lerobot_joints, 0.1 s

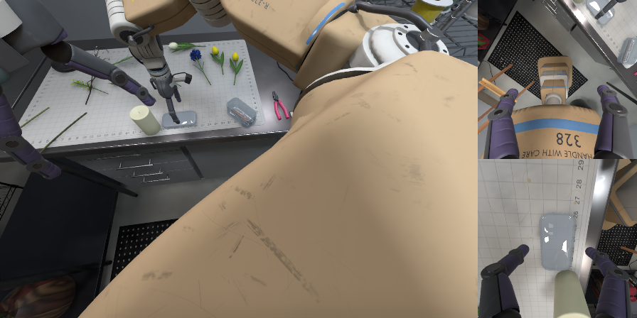R joints 100 12 -129 55 -64 28 3, 507 -256 62, -1 0 -100, -70 72 1, 93, tips 0 -55 146, 0 55 146. L joints 158 -17 -116 81 -40 69 -64, 281 -41 355, 0 0 -100, 0 -100 0, 126, tips 0 75 146, 0 -74 147. Torso joints 566. Camera 56 -50 532, 26 -35 -90, -79 -61 0
{"right_j1.pos": 99.8, "right_j2.pos": 11.5, "right_j3.pos": -128.8, "right_j4.pos": 55.0, "right_j5.pos": -63.5, "right_j6.pos": 28.2, "right_j7.pos": 2.7, "right_grip.pos": 74, "right_thumb_x.pos": 0.0, "right_thumb_y.pos": -55.1, "right_thumb_z.pos": 146.2, "right_index_x.pos": 0.0, "right_index_y.pos": 54.8, "right_index_z.pos": 146.5, "left_j1.pos": 157.9, "left_j2.pos": -17.0, "left_j3.pos": -115.9, "left_j4.pos": 81.2, "left_j5.pos": -40.4, "left_j6.pos": 69.2, "left_j7.pos": -64.0, "left_grip.pos": 100, "left_thumb_x.pos": 0.0, "left_thumb_y.pos": 74.6, "left_thumb_z.pos": 146.0, "left_index_x.pos": 0.0, "left_index_y.pos": -74.1, "left_index_z.pos": 146.5, "t1.pos": 565.5}

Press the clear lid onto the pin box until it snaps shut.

{"right_j1.pos": 99.4, "right_j2.pos": 10.7, "right_j3.pos": -129.3, "right_j4.pos": 53.6, "right_j5.pos": -63.1, "right_j6.pos": 28.7, "right_j7.pos": 2.0, "right_grip.pos": 74, "right_thumb_x.pos": 0.0, "right_thumb_y.pos": -55.3, "right_thumb_z.pos": 146.1, "right_index_x.pos": 0.0, "right_index_y.pos": 55.1, "right_index_z.pos": 146.4, "left_j1.pos": 157.9, "left_j2.pos": -17.0, "left_j3.pos": -115.9, "left_j4.pos": 81.1, "left_j5.pos": -40.4, "left_j6.pos": 69.2, "left_j7.pos": -64.0, "left_grip.pos": 100, "left_thumb_x.pos": 0.0, "left_thumb_y.pos": 74.6, "left_thumb_z.pos": 146.0, "left_index_x.pos": 0.0, "left_index_y.pos": -74.1, "left_index_z.pos": 146.5, "t1.pos": 565.5}
